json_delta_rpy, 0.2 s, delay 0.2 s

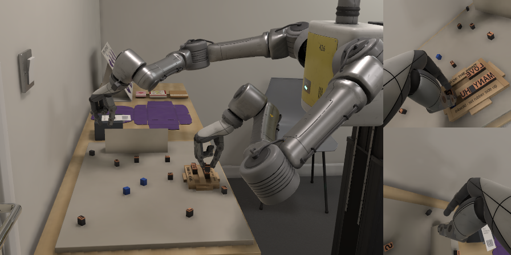R 769 -183 145, -8 -12 -99, 89 -46 -2, 9, tips 16 33 134, 17 69 135, 6 47 80, -11 43 71. L 452 36 80, 0 -1 -100, -100 6 0, 4, tips 16 -35 134, 17 -63 136, 7 -47 75, -11 -45 66. Base. Camera 647 1222 577, -11 -95 -31, -99 11 3

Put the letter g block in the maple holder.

{"right": {"position": {"x": 11.0, "y": -5.3, "z": -34.2}, "rotation": {"roll": -0.3, "pitch": 0.2, "yaw": -0.7}, "grip": 0.08}, "left": {"position": {"x": 0.2, "y": 0.2, "z": -0.9}, "grip": 0.00}}
